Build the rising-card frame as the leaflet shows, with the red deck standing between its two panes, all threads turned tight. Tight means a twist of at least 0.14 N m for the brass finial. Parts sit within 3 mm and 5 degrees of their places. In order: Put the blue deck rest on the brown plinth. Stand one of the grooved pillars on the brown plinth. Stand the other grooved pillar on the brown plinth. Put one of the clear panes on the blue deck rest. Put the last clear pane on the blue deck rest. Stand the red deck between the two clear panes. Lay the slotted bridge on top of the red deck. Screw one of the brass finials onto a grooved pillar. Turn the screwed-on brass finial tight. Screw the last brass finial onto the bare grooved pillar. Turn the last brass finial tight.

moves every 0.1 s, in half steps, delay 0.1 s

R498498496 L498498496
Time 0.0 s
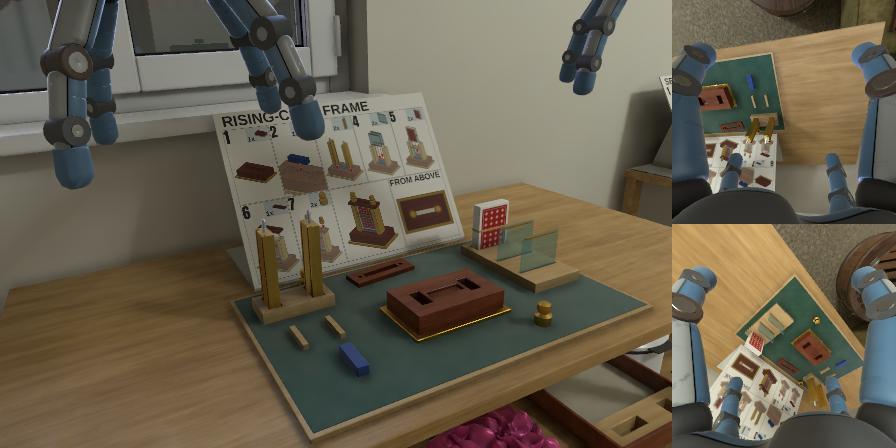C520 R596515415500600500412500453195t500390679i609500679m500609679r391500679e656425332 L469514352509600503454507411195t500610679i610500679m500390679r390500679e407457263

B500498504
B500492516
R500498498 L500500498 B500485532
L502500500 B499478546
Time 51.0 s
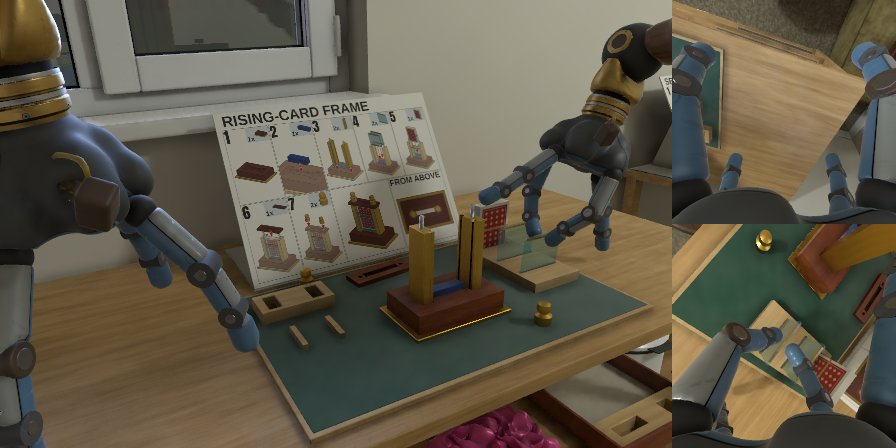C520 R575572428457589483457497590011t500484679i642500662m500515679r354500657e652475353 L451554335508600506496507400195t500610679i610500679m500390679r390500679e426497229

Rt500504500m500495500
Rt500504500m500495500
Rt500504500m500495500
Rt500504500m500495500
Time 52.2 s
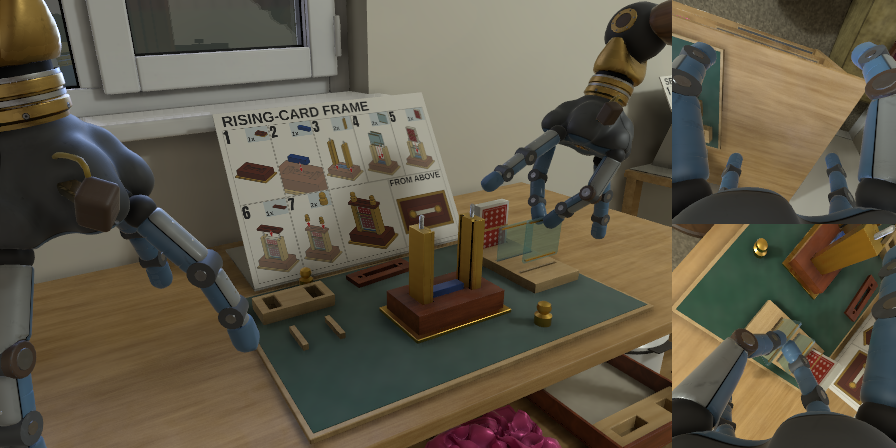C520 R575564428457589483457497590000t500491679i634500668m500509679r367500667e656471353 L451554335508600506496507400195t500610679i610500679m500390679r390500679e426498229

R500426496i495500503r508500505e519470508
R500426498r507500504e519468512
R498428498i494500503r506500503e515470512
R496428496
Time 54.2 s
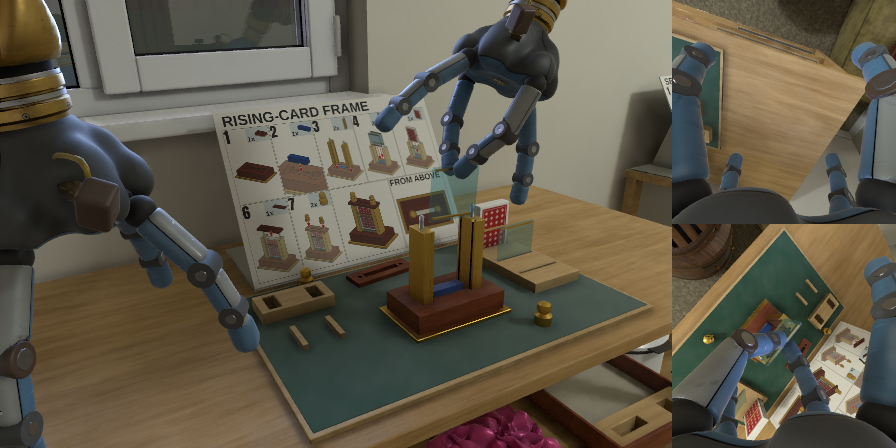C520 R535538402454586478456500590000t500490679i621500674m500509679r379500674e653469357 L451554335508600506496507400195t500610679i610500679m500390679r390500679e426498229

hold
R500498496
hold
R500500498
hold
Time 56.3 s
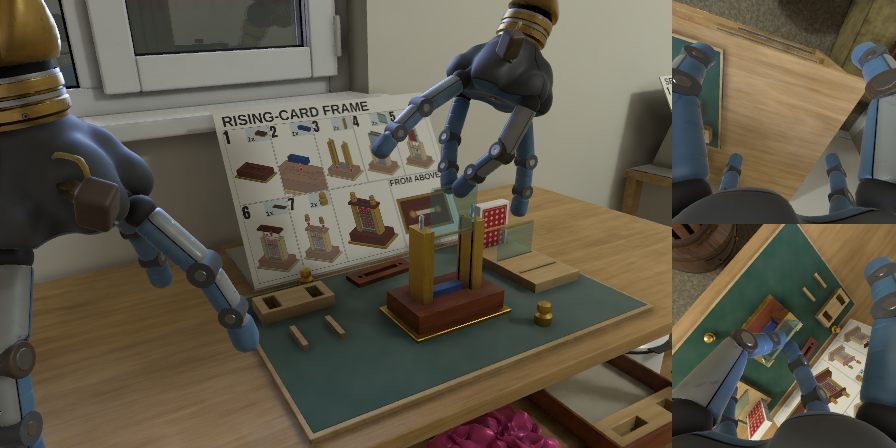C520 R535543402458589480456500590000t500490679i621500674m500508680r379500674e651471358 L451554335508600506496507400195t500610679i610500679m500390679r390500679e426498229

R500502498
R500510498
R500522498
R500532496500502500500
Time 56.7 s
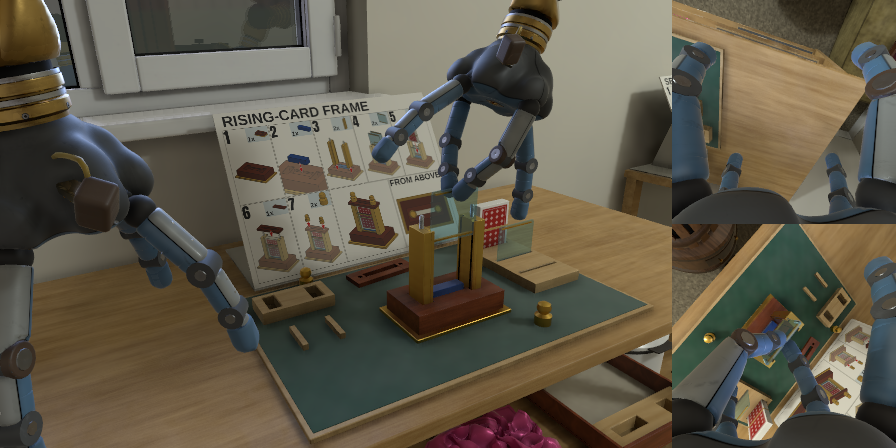C520 R535545402458589480457500590000t500490679i621500674m500508680r379500674e651471358 L451554335508600506496507400195t500610679i610500679m500390679r390500679e426498229

R498542496e488514497
R500546498e486512498
R500548498
R500548498
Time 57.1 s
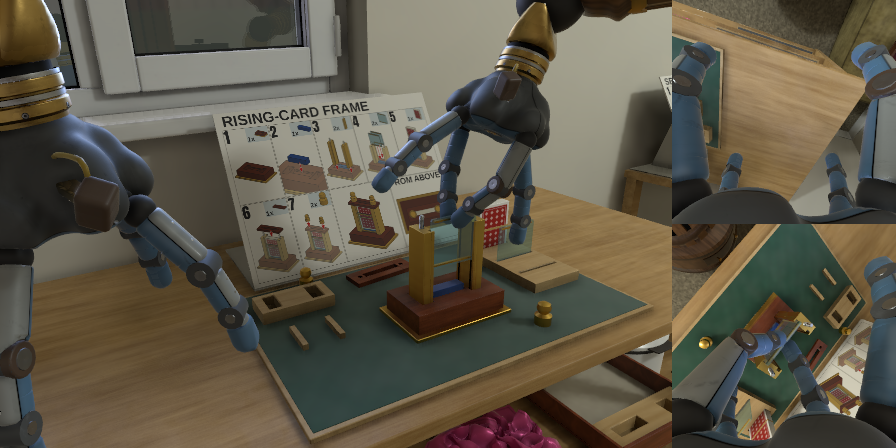C520 R535555402458589480457500590000t500490679i621500674m500508680r379500674e649474356 L451554335508600506496507400195t500610679i610500679m500390679r390500679e426498229

R498540498
R500530496
R500520496
R500510498
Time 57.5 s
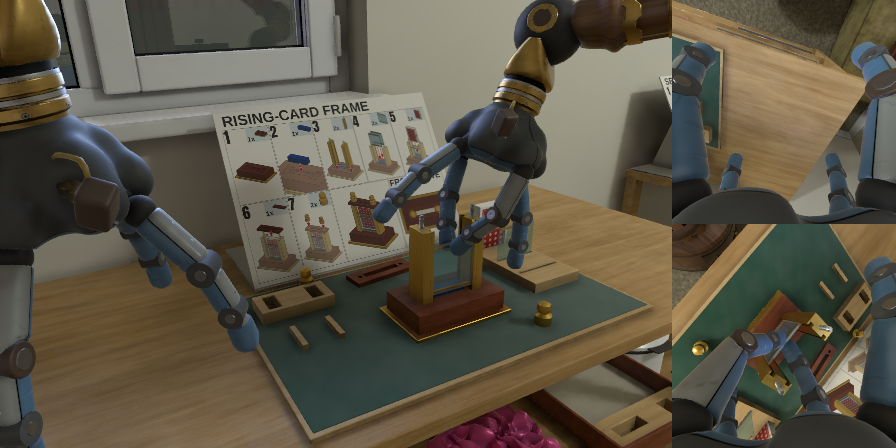C520 R535564402458589480457500590000t500490679i621500674m500508680r379500674e647478354 L451554335508600506496507400195t500610679i610500679m500390679r390500679e426498229

hold
R500498498500500500500t500505498m500490494
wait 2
Rt500504498m500493496
Rt500501499m500497498
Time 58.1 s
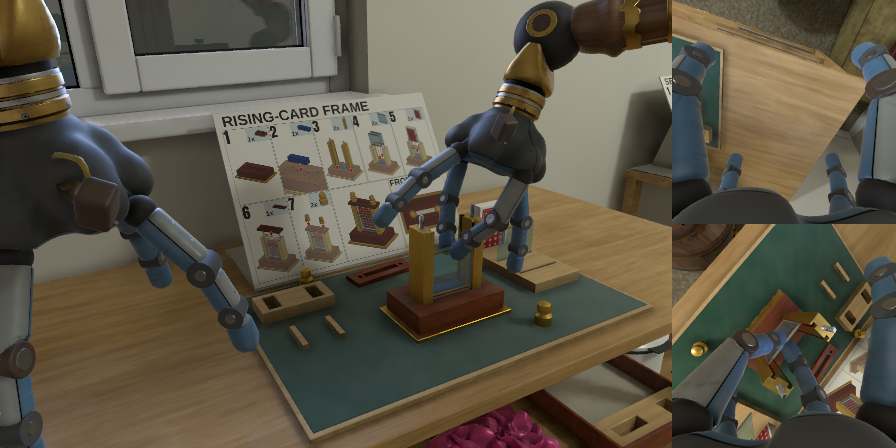C520 R535565402458589480457500590000t500490679i621500674m500509680r379500674e646479354 L451554335508600506496507400195t500610679i610500679m500390679r390500679e426498229

Rt500499500m500501500
Rt500498500
Rt500498500m500501500
Rt500497500m500502500
Rt500495500i505500498m500507499r496500498
Ri514500492r487500492
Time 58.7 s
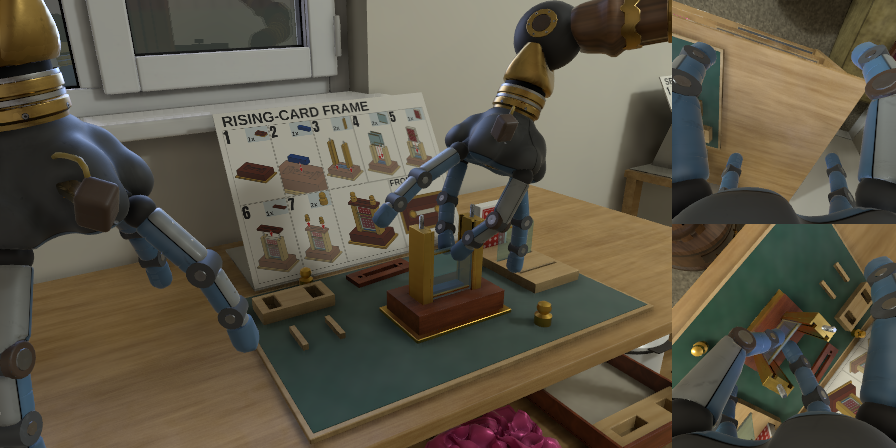C520 R535565402458589480457500590004t500487679i621500674m500511680r379500674e646479354 L451554335508600506496507400195t500610679i610500679m500390679r390500679e426498229

Rt500498500i516500490m500505500r482500488
Ri515500490m500502500r483500489
Ri511500491r488500492
R500488498i508500494r494500495
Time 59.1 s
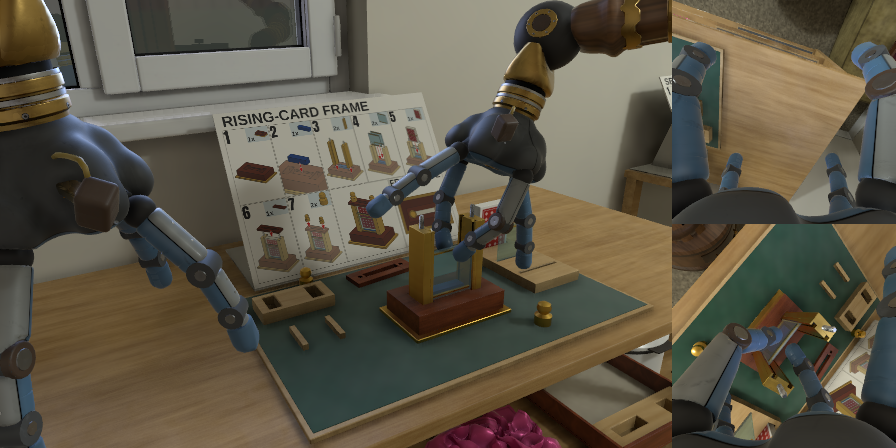C520 R535565402458589480457500590013t500483679i638500665m500516679r361500663e646479354 L451554335508600506496507400195t500610679i610500679m500390679r390500679e426498229

R500472496i505500496r498500498
R500450496r497500497e511478513
R500430498i501500499r497500497e514470520
R500420498r495500496e514470520
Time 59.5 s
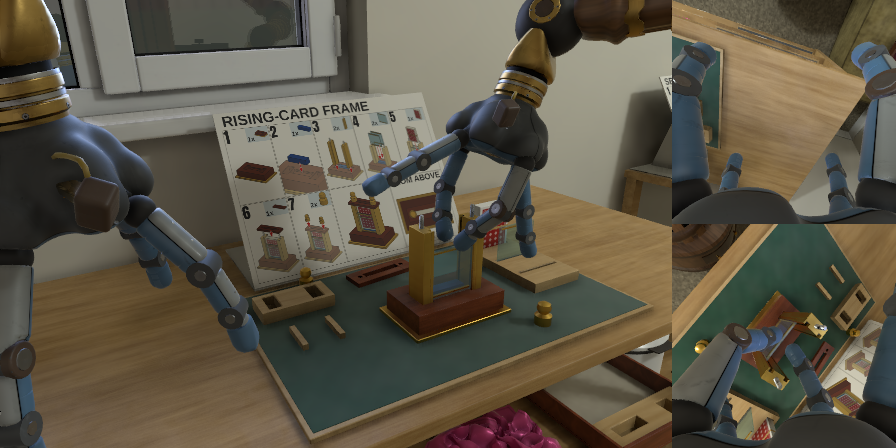C520 R535559402458589480457500590013t500483679i646500658m500516679r358500661e648476355 L451554335508600506496507400195t500610679i610500679m500390679r390500679e426498229

R500420500e512470517
R513440512
R527468529r499500499
R545506549500500498500
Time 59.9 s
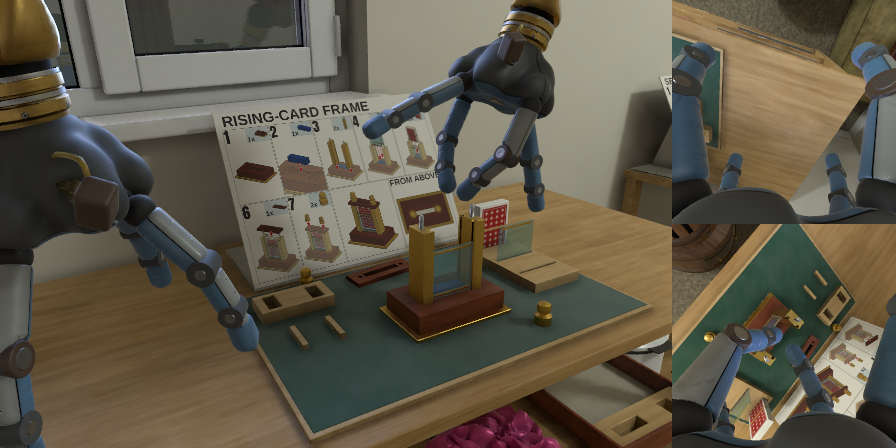C520 R537543403458589481457499590013t500483679i646500658m500516679r354500657e652470358 L451554335508600506496507400195t500610679i610500679m500390679r390500679e426497229

R559534565
R568550572500500496500e490494513
R572554575e486492518
R570554576502500496500e480496520
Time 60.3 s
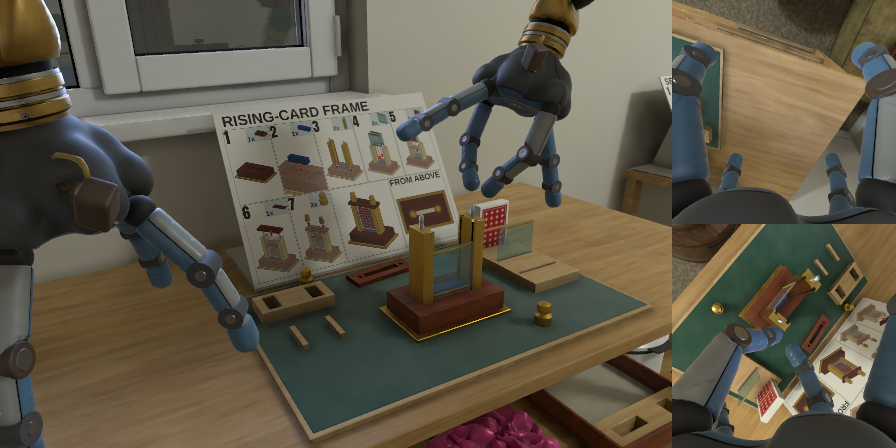C520 R551550419460589480457501590013t500483679i646500658m500516679r354500657e651468360 L451554335508600506496507400195t500610679i610500679m500390679r390500679e426498229

R568554574502500496500e471500523
R563552568503500494500e465500524
R554552559e461500524
R536550538
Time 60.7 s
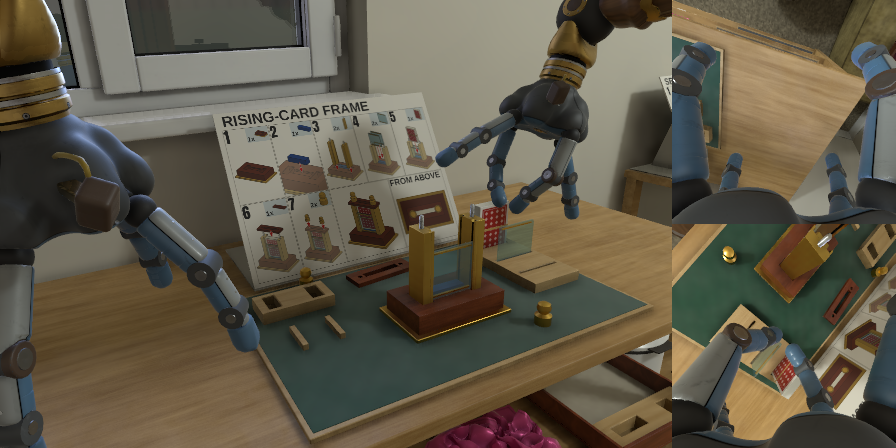C520 R564561434461590480457501590013t500483679i646500658m500516679r354500657e647468364 L451554335508600506496507400195t500610679i610500679m500390679r390500679e426498229

R520544518
R507530505504500496500
R502518500
hold
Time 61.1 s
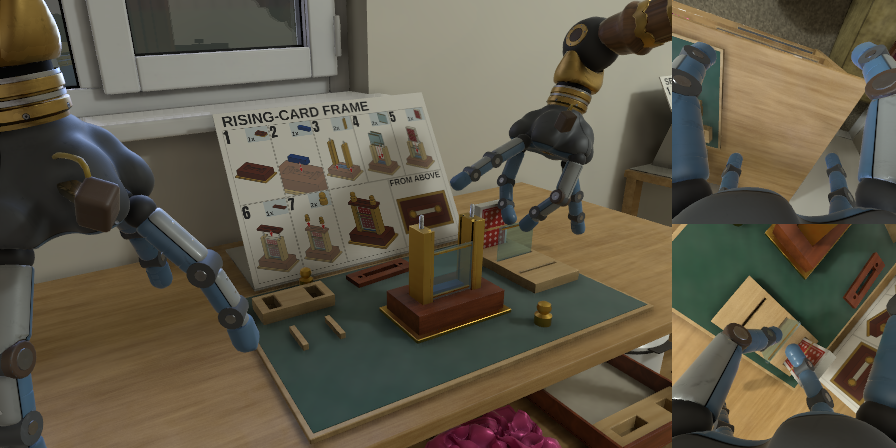C520 R569571440462591481457501590013t500483679i646500658m500516679r354500657e641469366 L451554335508600506496507400195t500610679i610500679m500390679r390500679e426498229

hold
hold
Rt500506499m500495500
hold
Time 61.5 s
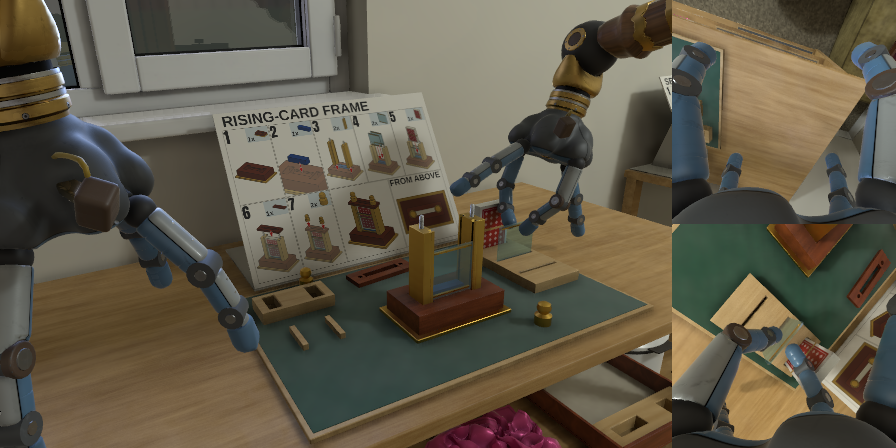C520 R570572440463591481457501590013t500483679i646500658m500516679r354500657e640470366 L451554335508600506496507400195t500610679i610500679m500390679r390500679e426498229

Rt500506500m500495500
Rt500505500m500494500
Rt500505500m500495500
Rt500501499m500498498
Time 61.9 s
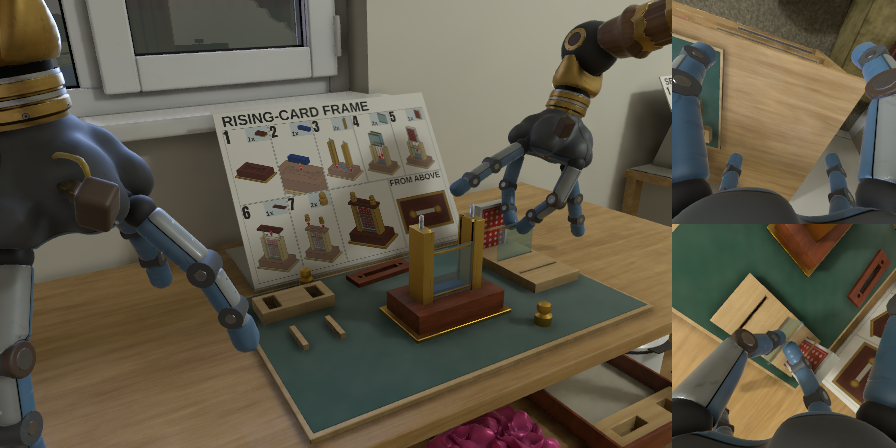C520 R570572440463591482457501590001t500490679i646500658m500511680r354500657e640470366 L451554335508600506496507400195t500610679i610500679m500390679r390500679e426498229

Rt500504497i497500503m500493495r503500503
Rt500505496i493500506m500491494r507500506
R498494496i493500506r507500506
R498484496i492500506r508500506
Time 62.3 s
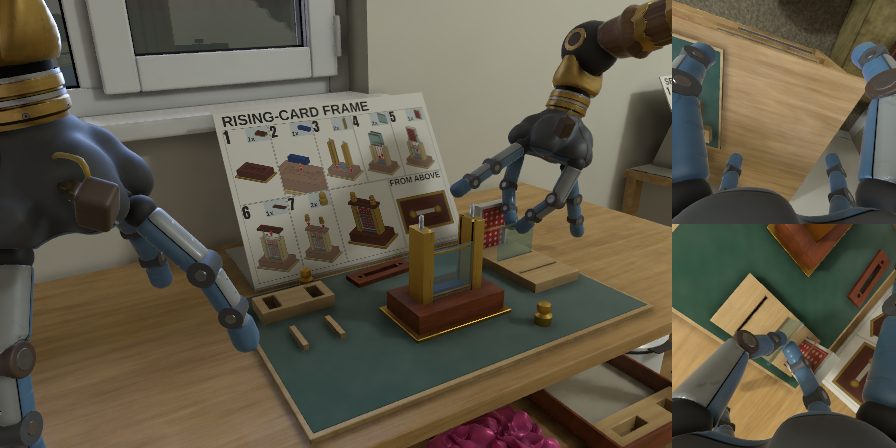C520 R570572440463591482457501590000t500492679i643500660m500510679r357500660e640470366 L451554335508600506496507400195t500610679i610500679m500390679r390500679e426498229

R500466498i492500506r508500506
R500448498i492500506r508500506e517478506
R500434498i492500505r508500505e521472508
R500428498e521472506
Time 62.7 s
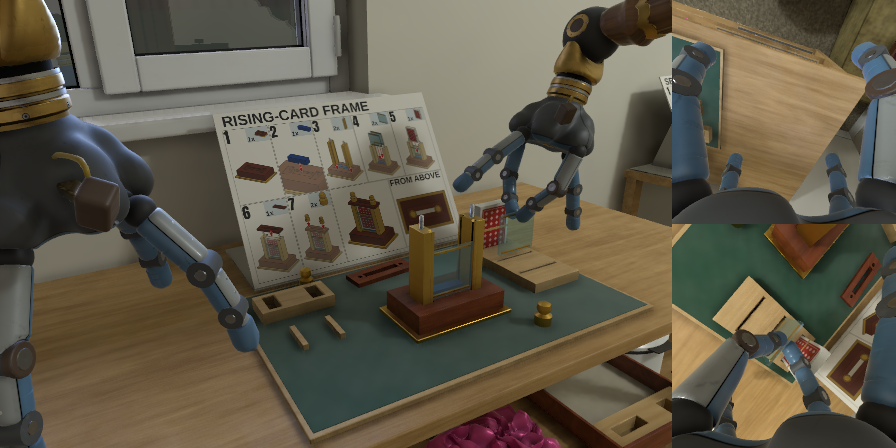C520 R569566440463591482457500590000t500492678i633500668m500510679r366500668e644467366 L451554335508600506496507400195t500610679i610500679m500390679r390500679e426498229

R496426496i496500503r505500503e519472506
R495428493i494500503r506500503e517474506
R482436482498500502500i496500502r506500503e514480504
R464446466i499500500e510488501
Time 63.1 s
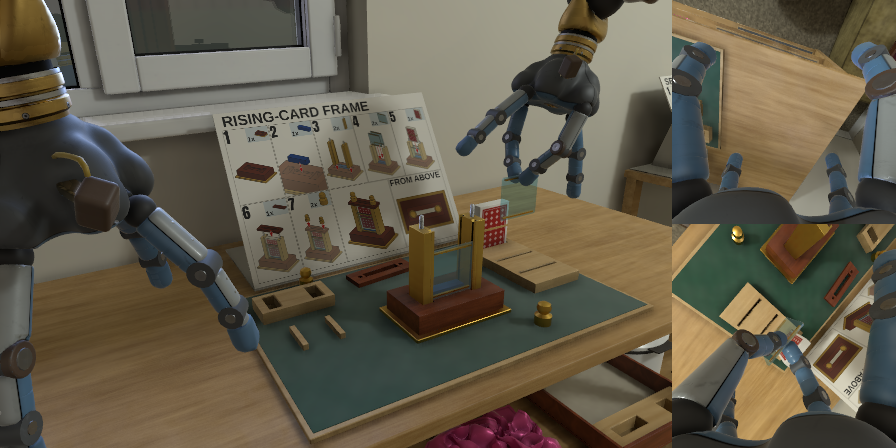C520 R569550439463591482457500590000t500492678i627500672m500510679r374500672e650461366 L451554335508600506496507400195t500610679i610500679m500390679r390500679e426498229

R445458449498498504500i497500501r503500501e504498498
R429468435e498508496
R420472428498498504500e492512497
R418472426497500506500e490512499
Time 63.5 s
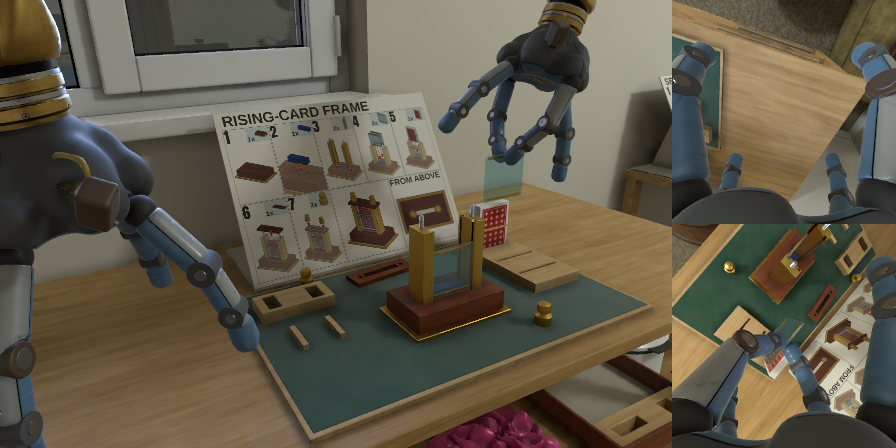C520 R558541430462591481456500590000t500492678i622500674m500510679r379500674e653460365 L451554335508600506496507400195t500610679i610500679m500390679r390500679e426498229

R420474428497500506500e488512501
R422476429498498504500
R433480438498498504500
R449490452
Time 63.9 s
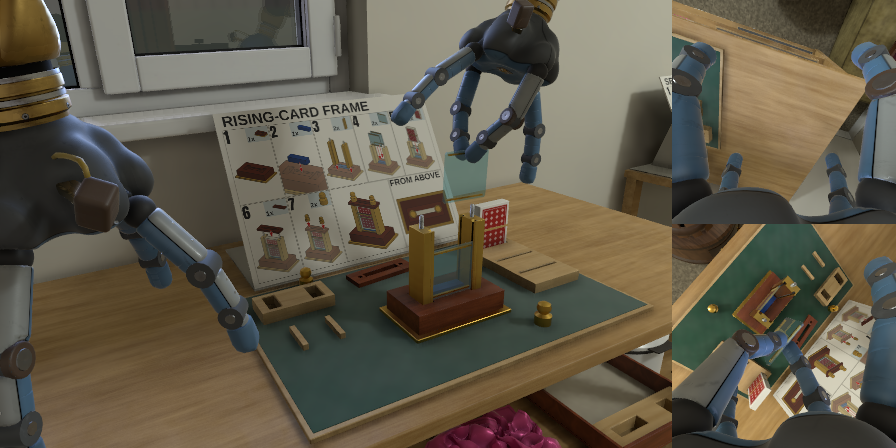C520 R538535412460589480456500590000t500492678i621500674m500510679r380500674e650464364 L451554335508600506496507400195t500610679i610500679m500390679r390500679e426498229

R469502470
R485514486
R496516496
R500512496500500502500e496502502
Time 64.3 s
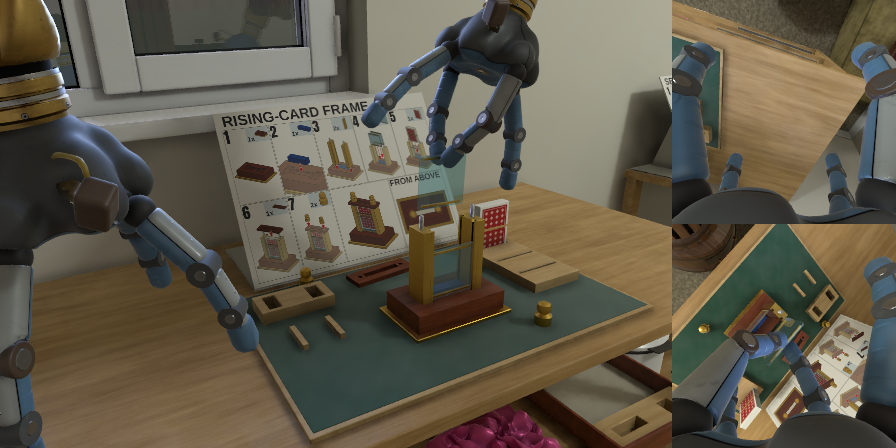C520 R532537407459589479456501590000t500492678i621500674m500510679r380500674e648466364 L451554335508600506496507400195t500610679i610500679m500390679r390500679e426498229

hold
R500500498
hold
hold
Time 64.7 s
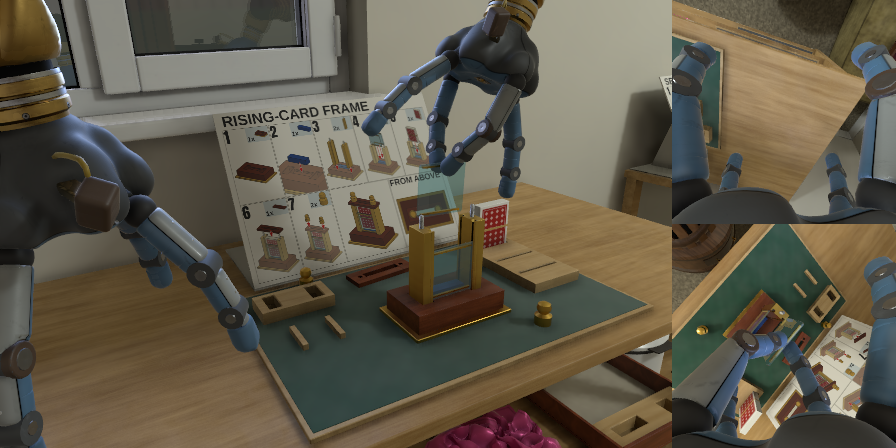C520 R533538407458588479456500590000t500492678i621500674m500510679r380500674e648466364 L451554335508600506496507400195t500610679i610500679m500390679r390500679e426498229

hold
R500500496
R502502496
R502504496
R504506498502500500500
R504506498
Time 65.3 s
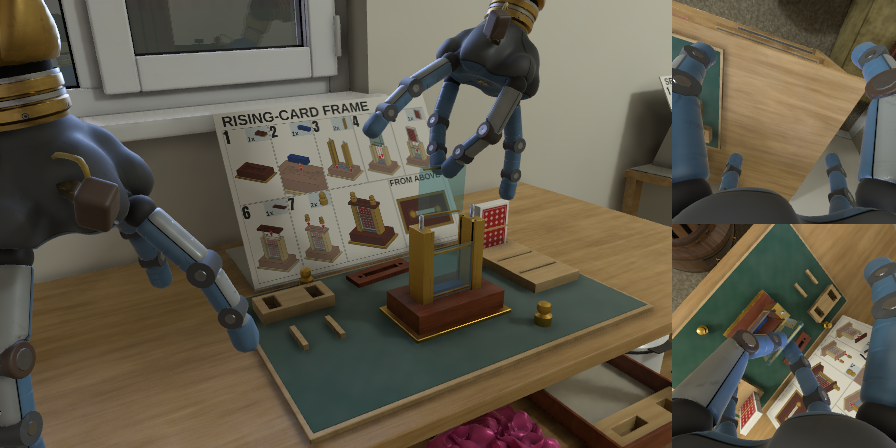C520 R533539407458588479456500590000t500492678i621500674m500510679r380500674e649467363 L451554335508600506496507400195t500610679i610500679m500390679r390500679e426498229

R502504498
R500506498
R500508498500500498500
R498510496502500496500
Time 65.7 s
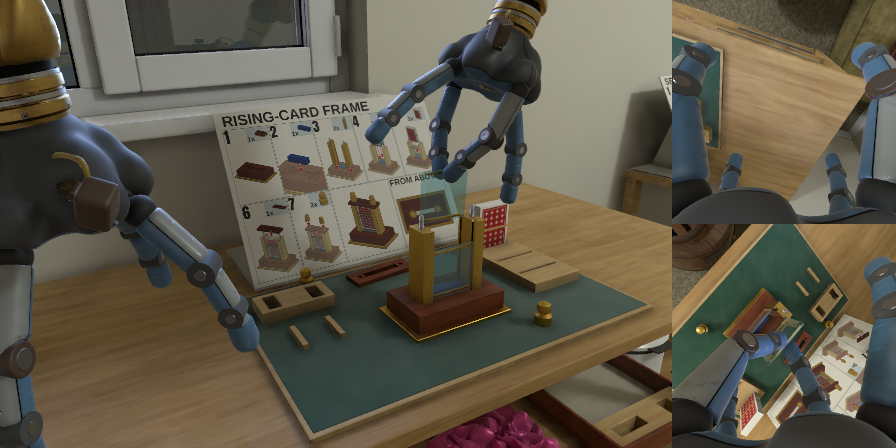C520 R534541407458588480456500590000t500492678i621500674m500510679r380500674e649467362 L451554335508600506496507400195t500610679i610500679m500390679r390500679e426498229

R494510495505500494500
R495508493503500494500
R495504493503500494500
hold
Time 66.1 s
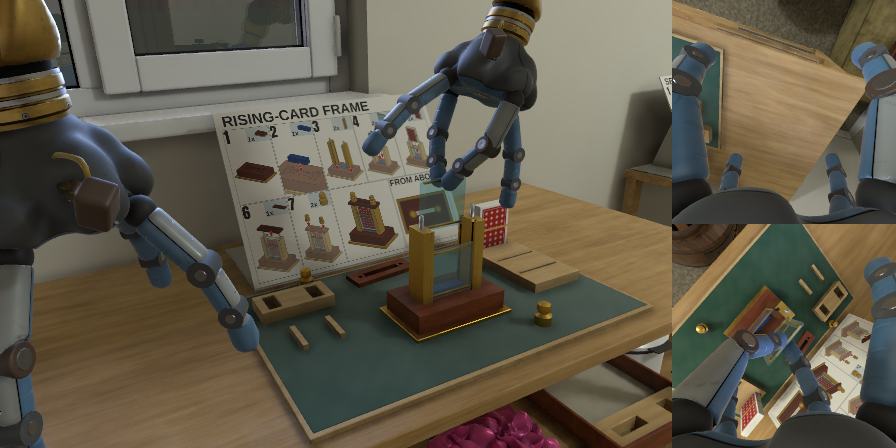C520 R533543407461590481456500590000t500492678i621500674m500510679r380500674e647467363 L451554335508600506496507400195t500610679i610500679m500390679r390500679e426498229

hold
hold
R500502498
R500508498
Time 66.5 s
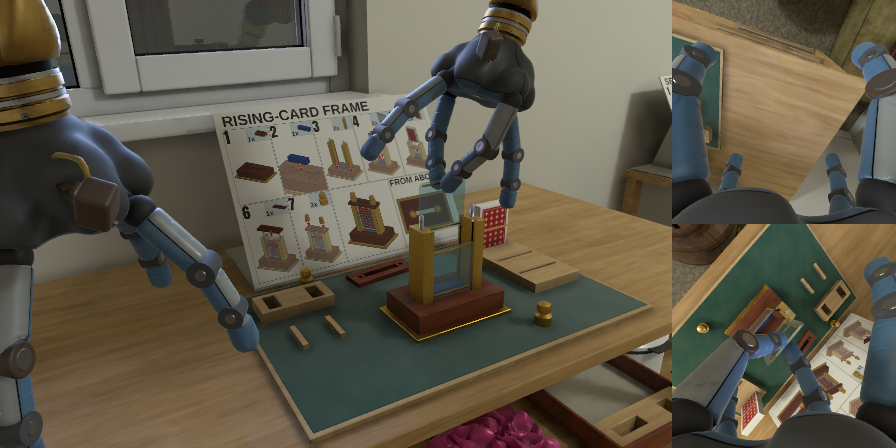C520 R533544407462591482456499590000t500492678i621500674m500510679r380500674e647467364 L451554335508600506496507400195t500610679i610500679m500390679r390500679e426498229

R500520498
R500530498
R500538498
R500542498e486514498
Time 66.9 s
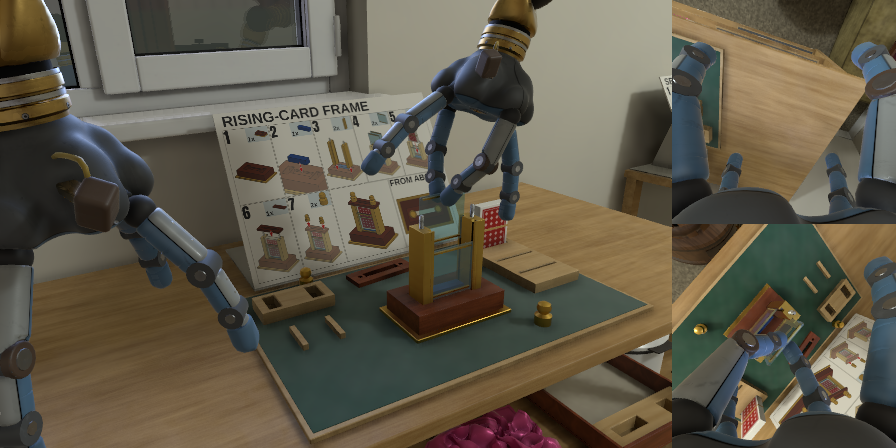C520 R533549407462591482456500590000t500492678i621500674m500510679r380500674e646469363 L451554335508600506496507400195t500610679i610500679m500390679r390500679e426498229

R500544498e486512498
R500544496e484516496
R500536498
R500528498
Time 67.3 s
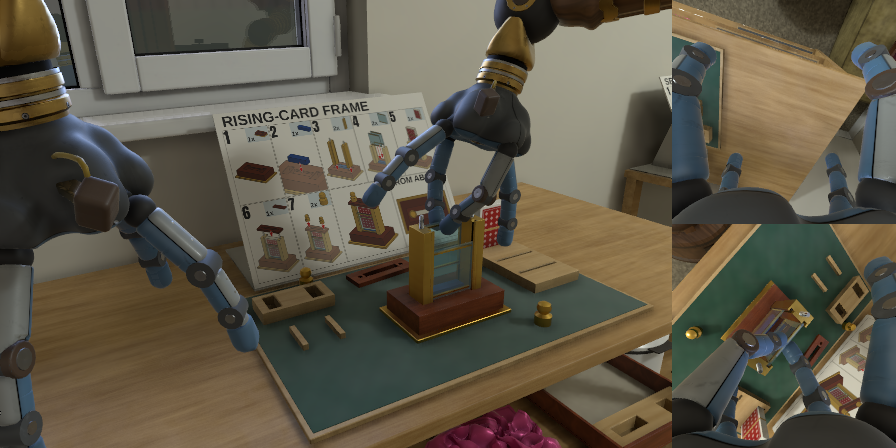C520 R533559407462591481456500590000t500492678i621500674m500510679r380500674e644472362 L451554335508600506496507400195t500610679i610500679m500390679r390500679e426498229

R500516496
R498508496
R500502498
hold
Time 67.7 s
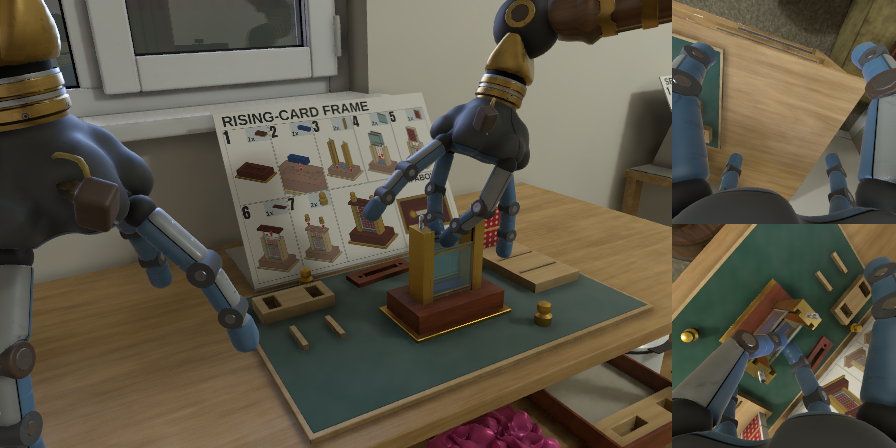C520 R533563407462591482456500590000t500492678i621500674m500510679r380500674e642475361 L451554335508600506496507400195t500610679i610500679m500390679r390500679e426498229

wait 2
Rt500502499m500496498
Rt500499500m500499500
Rm500501500
Rt500499500m500502500
Rt500498499m500503499
Rt500497500m500503500
Rt500496500i506500497m500504500r494500497
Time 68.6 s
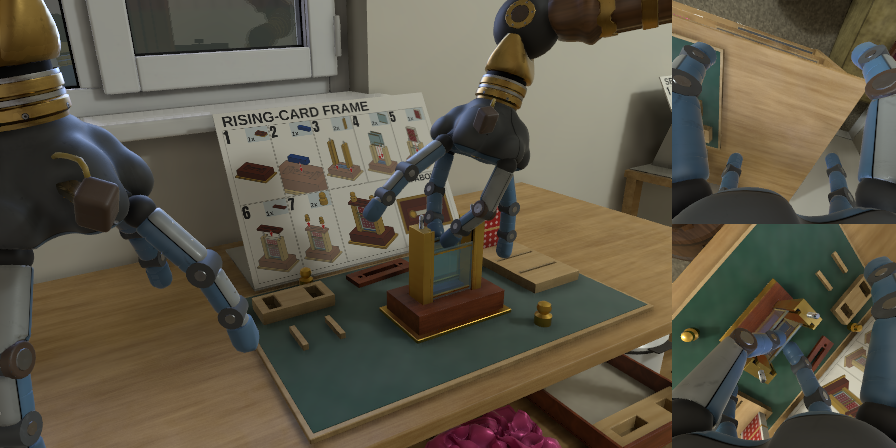C520 R533563407462591482456500590003t500489678i621500674m500512679r380500674e642475361 L451554335508600506496507400195t500610679i610500679m500390679r390500679e426498229

Rt500496500i514500492r485500491
Ri516500490r481500489
Rt500498501i514500490r485500490
R500494498
